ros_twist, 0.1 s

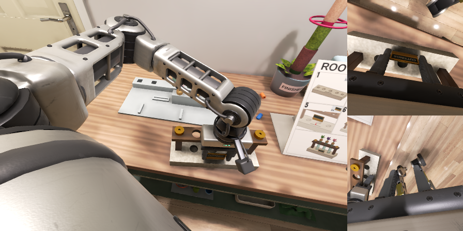R 370 -140 231, 0 0 -100, -33 -94 0, 36. L 339 88 65, 2 1 -100, -59 81 -1, 59. Base. Head 40 49. Camera 100 50 483, 50 42 -75, 64 -77 0

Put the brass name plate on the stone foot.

right_twist: {linear: {x: 0.000, y: 0.000, z: 0.000}, angular: {x: 0.00, y: 0.00, z: 0.00}}
right_gripper: {position: 0.036}
left_twist: {linear: {x: -0.001, y: -0.002, z: -0.026}, angular: {x: 0.00, y: 0.00, z: 0.00}}
left_gripper: {position: 0.057}
cmd_vel: {linear: {x: 0.000, y: 0.000}, angular: {z: 0.00}}
head: {pan: 0.00, tilt: 0.00}
